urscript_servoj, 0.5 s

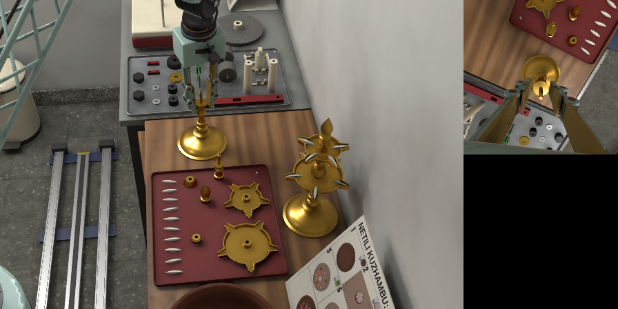R joints 40 46 96 0 38 123, 665 -529 171, 0 0 -100, -31 95 0, 42. Torso joints 220. Camera -563 -461 1283, 67 -9 -74, -11 -99 2
servoj([0.6939, 0.7995, 1.6685, -0.0056, 0.6715, 2.1382])
rq_move(194)
set_torso([0.220])

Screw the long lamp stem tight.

servoj([0.6949, 0.7985, 1.6706, -0.0017, 0.6679, 1.3258])
